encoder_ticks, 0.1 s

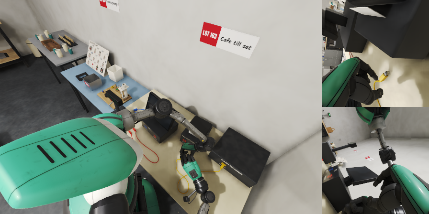R joints 34 29 -48 93 139 -57 -122, 400 87 165, 15 91 -39, -48 41 77, 16, tips 15 25 125, 15 68 125, 6 44 74, -10 40 66, -22 39 60. L joints 96 18 -119 69 -67 99 -32, 441 128 47, -36 -31 -88, 40 -90 16, 12, tips 15 -28 125, 15 -66 126, 6 -43 74, -10 -40 66, -21 -39 60. Torso joints 291. Base. Camera 163 -207 963, 19 65 -74, 96 -26 2
2437,2376,1496,3110,3630,1402,656,16,15,25,125,15,68,125,6,44,74,-10,40,66,-22,39,60,3135,2256,689,2830,1290,3175,1687,12,15,-28,125,15,-66,126,6,-43,74,-10,-40,66,-21,-39,60,291,0,0,2048

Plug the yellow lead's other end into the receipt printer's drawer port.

2437,2375,1496,3110,3630,1402,657,15,15,25,125,15,68,125,6,43,74,-10,40,66,-21,39,59,3140,2263,685,2848,1280,3164,1693,12,15,-28,125,15,-66,126,6,-43,74,-10,-40,66,-21,-39,59,291,0,0,2048
